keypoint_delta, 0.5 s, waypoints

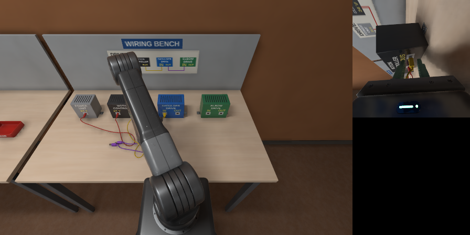R -247 725 661, -64 24 73, 16 97 -18, 32. Base. Head 0 48. Camera 777, 0 74 67, 100 0 0

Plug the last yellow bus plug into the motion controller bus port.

R478458504510588484565562492 B500500500
